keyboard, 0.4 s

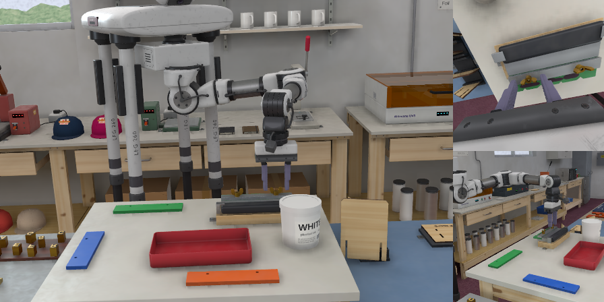R 115 503 1470, -1 100 0, -100 -1 0, 47. Camera 1422, -1 26 96, 100 4 0

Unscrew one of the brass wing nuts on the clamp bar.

> f9
